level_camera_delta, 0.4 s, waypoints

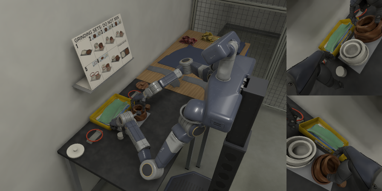R -26 1091 1221, 0 100 0, -87 0 50, 63, tips 14 9 124, 24 87 125, 6 88 125, -10 43 56, -22 42 51. L -139 1105 1023, 1 100 1, 58 0 -81, 84, tips 15 3 125, 24 -96 126, 6 -96 125, -10 -40 66, -22 -39 60. Base. Camera 1170, 0 63 78, 100 -1 0

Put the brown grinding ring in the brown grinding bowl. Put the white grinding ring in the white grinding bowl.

R500500500500500500485t503536492i497480498m500483497r500500500l500500500 L500504501499500500477t500489500i500512500m500512500r500500500l500500500 B500500500
